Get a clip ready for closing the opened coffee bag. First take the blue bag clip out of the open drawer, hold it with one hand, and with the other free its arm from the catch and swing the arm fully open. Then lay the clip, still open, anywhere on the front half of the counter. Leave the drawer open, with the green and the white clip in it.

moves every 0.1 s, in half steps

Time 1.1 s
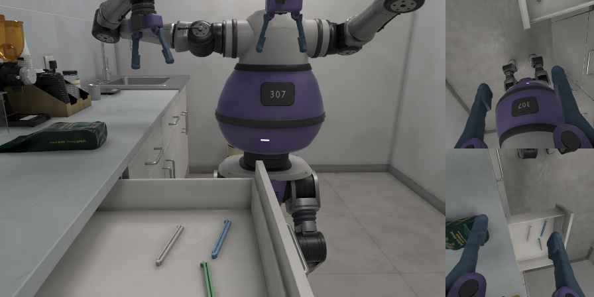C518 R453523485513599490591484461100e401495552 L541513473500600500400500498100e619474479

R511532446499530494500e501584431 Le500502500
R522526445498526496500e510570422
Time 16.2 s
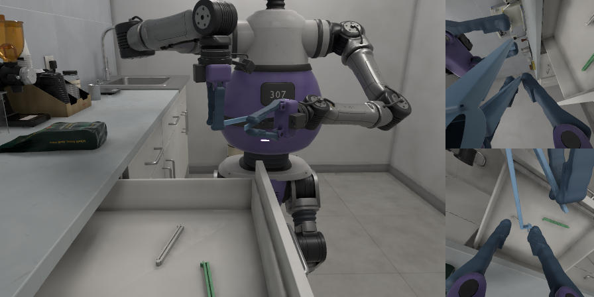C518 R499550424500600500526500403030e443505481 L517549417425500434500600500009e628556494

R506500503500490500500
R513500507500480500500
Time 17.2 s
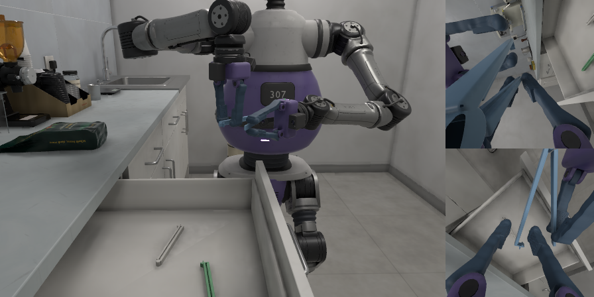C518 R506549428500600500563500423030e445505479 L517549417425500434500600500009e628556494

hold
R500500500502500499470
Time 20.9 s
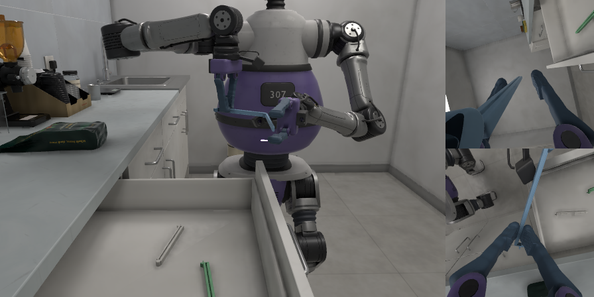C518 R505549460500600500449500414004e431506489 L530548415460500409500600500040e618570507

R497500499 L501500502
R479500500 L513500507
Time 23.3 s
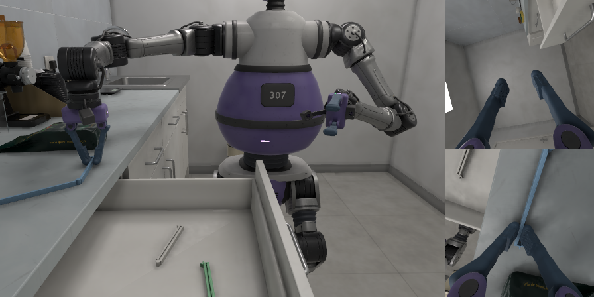C518 R428572423500600500401500484004e418512503 L564548431460500409500600500040e652570524

hold
hold
R500502500499500498514
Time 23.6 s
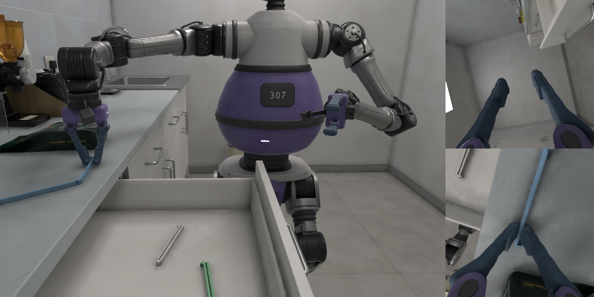C518 R428572423500600500401500484004e418512503 L564549431460500409500600500040e652570524

R500498500499500498518
R500498500500500500500
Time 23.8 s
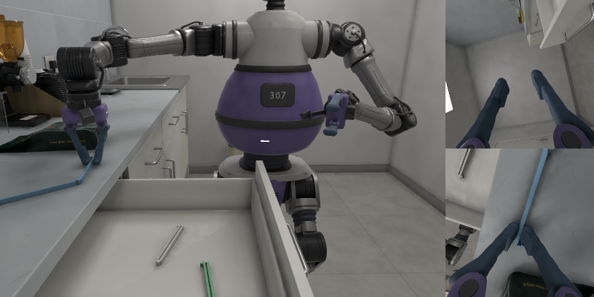C518 R428572423500600500401500484013e418512503 L564549431460500409500600500040e652570524

hold
hold
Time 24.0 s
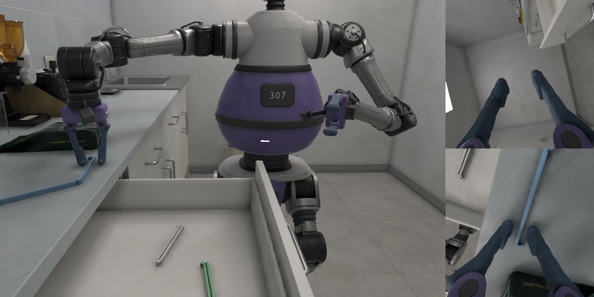C518 R428572423500600500401500484024e418512503 L564549431460500409500600500040e652570524

R502496499
R502482499
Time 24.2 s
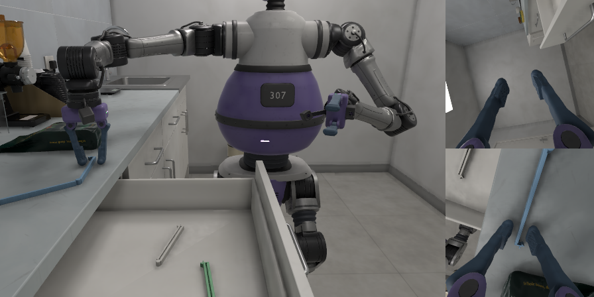C518 R428571423500600500401500484024e418512503 L564549431460500409500600500040e652570524

R500464500500500500513
R499438503
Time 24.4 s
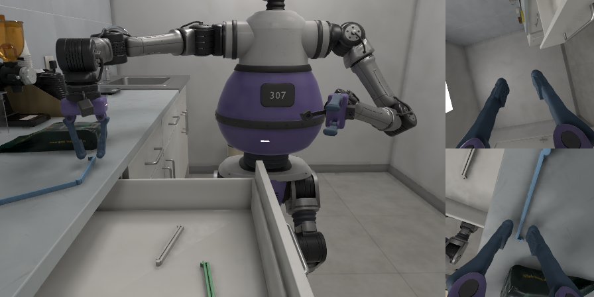C518 R428566423500600500401500484024e417511503 L564549431460500409500600500040e652570524

R502420504500500500521
R509414516
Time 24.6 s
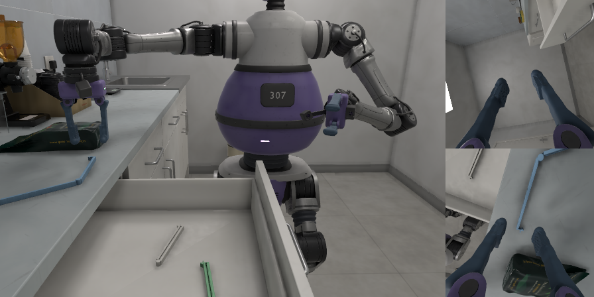C518 R428556424500600500401500484045e417508503 L564548431460500409500600500040e652570524

R514420534
R522440552
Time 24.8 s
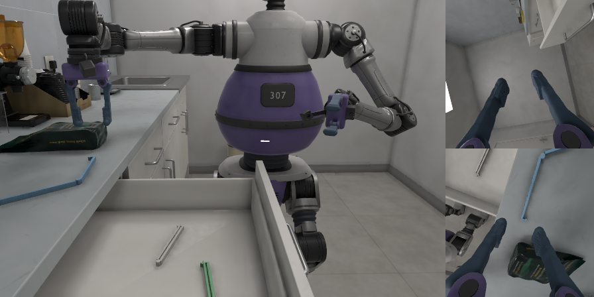C518 R430548429500600499401500484045e415505506 L564549431460500409500600500040e652570524

R526462565
R523480556
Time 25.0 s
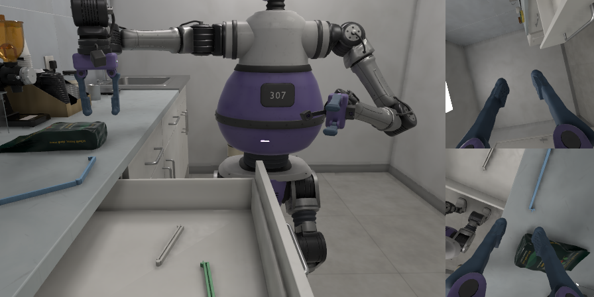C518 R433544436499600499401499484045e412504511 L564548431460500409500600500040e652570524

R516494537
R508500519
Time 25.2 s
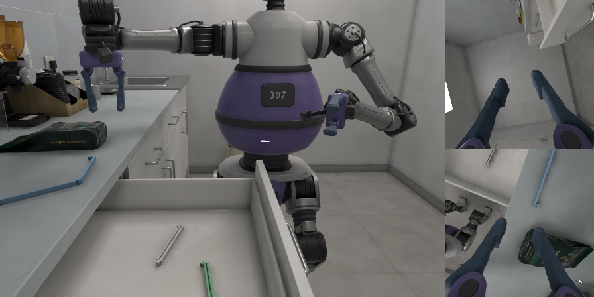C518 R435544439500600499401499484045e410504514 L564549431460500409500600500040e652570524

R503502505
hold
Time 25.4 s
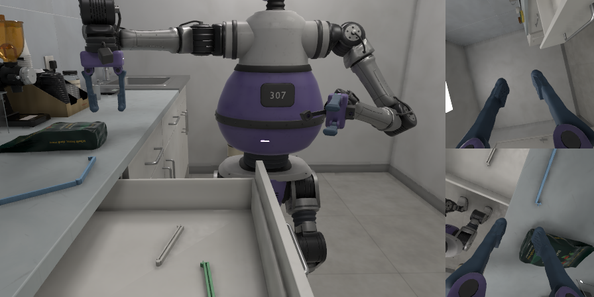C518 R435544439500600500401500484045e410504514 L564549431460500409500600500040e652570524

hold
hold
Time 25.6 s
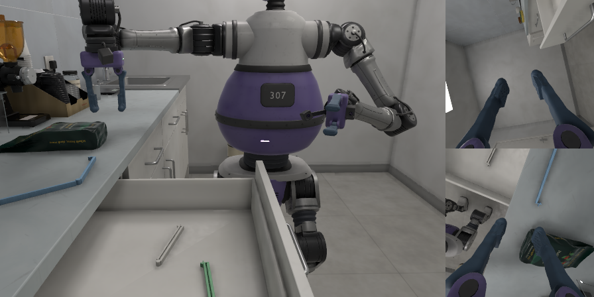C518 R435544439500600500401500484045e410504514 L564549431460500409500600500040e652570524

hold
R500500500
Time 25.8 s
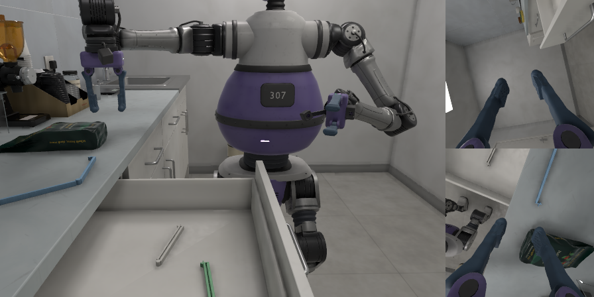C518 R435544439500600500401500484045e410504514 L564549431460500409500600500040e652570524

hold
hold
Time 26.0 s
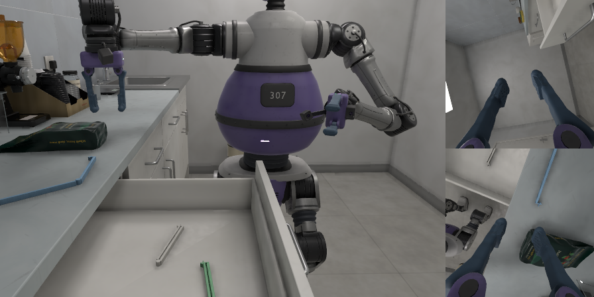C518 R435544439500600500401500484045e410504514 L564549431460500409500600500040e652570524

hold
hold
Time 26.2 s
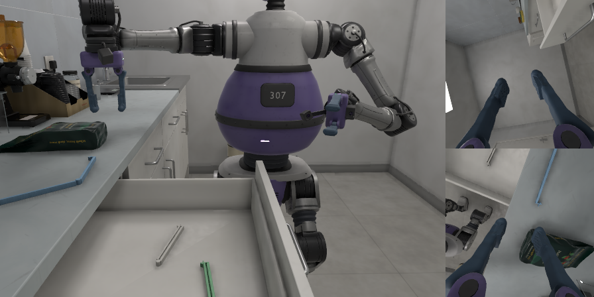C518 R435544439500600500401500484045e410504514 L564549431460500409500600500040e652570524

done
